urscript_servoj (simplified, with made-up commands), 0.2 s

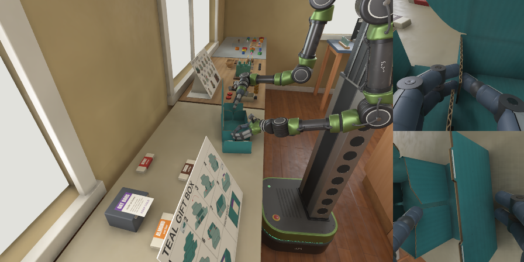R joints 26 -5 85 79 -98 62, 461 -181 902, 34 58 -74, 1 -79 -62, 89, tips 0 -54 146, 12 53 147, -12 53 147. L joints -19 -24 95 92 -18 8, 474 102 903, 91 7 -40, 8 -100 1, 0, tips 0 8 144, 12 -5 146, -12 -6 146. Torso joints 755. Base. Camera 558 1026 1554, 10 -82 -57, -99 -10 -3
right: servoj([0.4462, -0.0813, 1.4760, 1.3713, -1.7158, 1.0837])
right: rq_move(75)
right: set_thumb([0.000, -0.054, 0.146])
right: set_index([0.012, 0.053, 0.147])
right: set_middle([-0.012, 0.053, 0.147])
left: servoj([-0.3306, -0.4164, 1.6539, 1.6103, -0.3212, 0.1354])
left: rq_move(255)
left: set_thumb([0.000, 0.008, 0.144])
left: set_index([0.012, -0.005, 0.146])
left: set_middle([-0.012, -0.006, 0.146])
set_torso([0.755])
set_base([0.000, 0.000, 0.0000])

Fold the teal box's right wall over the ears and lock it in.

right: servoj([0.4131, -0.0977, 1.4945, 1.3774, -1.6839, 1.0918])
right: rq_move(74)
left: servoj([-0.3359, -0.4132, 1.6429, 1.6407, -0.3123, 0.0930])
left: set_thumb([0.000, -0.018, 0.128])
left: set_index([0.012, 0.025, 0.127])
left: set_middle([-0.012, 0.015, 0.134])
set_base([0.000, 0.000, -0.0001])
